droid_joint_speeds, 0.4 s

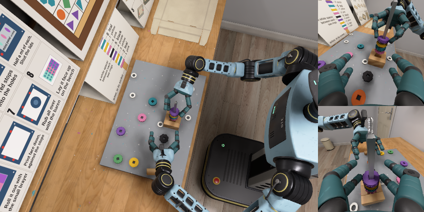R joints 22 15 -18 102 76 -74 40, 496 5 169, 16 91 -38, 98 -17 0, 58, tips 19 -38 131, 19 37 131, -19 28 130, -19 -28 130. L joints 26 46 -30 96 110 -60 31, 509 120 139, 19 -90 -39, -96 -26 12, 90, tips 19 54 132, 19 -52 132, -19 -52 132, -19 52 132. Torso joints 685. Base. Camera 463 433 1264, 9 -37 -93, -97 -26 1

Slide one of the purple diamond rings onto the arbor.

[-0.14, 0.23, 0.33, 0.15, 0.10, -0.01, 0.07, 0.46, 0.000, 0.000, 0.000, 0.000, 0.000, 0.000, 0.000, 0.025, 0.004, 0.000, -0.022, 0.003, 0.28, -0.33, -0.19, -0.39, 0.00, -0.35, -0.20, 0.15, 0.000, 0.000, 0.000, 0.000, 0.000, 0.000, 0.000, 0.000, 0.000, 0.000, 0.000, 0.000, 0.000, 0.000, 0.000, 0.000]
